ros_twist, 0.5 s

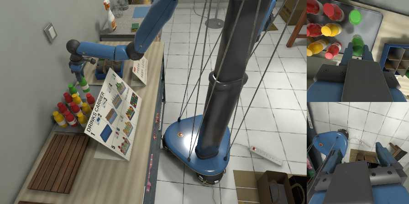R 320 -494 975, 0 0 -100, 0 -100 0, 94. L 251 748 973, 7 19 -98, 94 -34 0, 29. Base. Camera -736 491 1761, 64 -11 -76, -25 -96 -7

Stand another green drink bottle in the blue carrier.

right_twist: {linear: {x: 0.000, y: 0.000, z: 0.000}, angular: {x: 0.00, y: 0.00, z: 0.00}}
right_gripper: {position: 0.094}
left_twist: {linear: {x: 0.166, y: -0.133, z: 0.107}, angular: {x: 0.00, y: 0.00, z: 0.00}}
left_gripper: {position: 0.023}
cmd_vel: {linear: {x: 0.000, y: 0.000}, angular: {z: 0.000}}
